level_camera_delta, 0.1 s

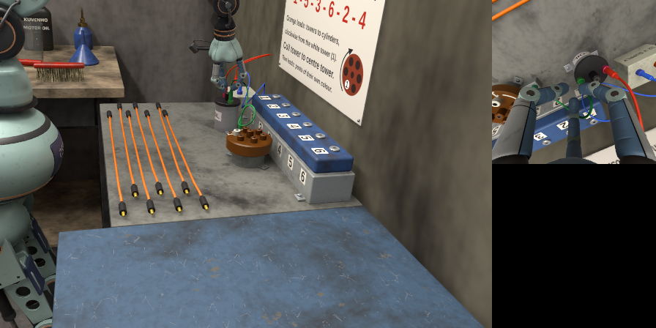R -23 399 1383, 9 98 19, 59 -21 78, 19, tips 0 -18 145, 14 8 145, -15 9 145. Base. Camera 552, 4 42 91, 100 -8 0

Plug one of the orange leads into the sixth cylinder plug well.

R489469470492494501501t500497502i503502502m498501502 B500500500
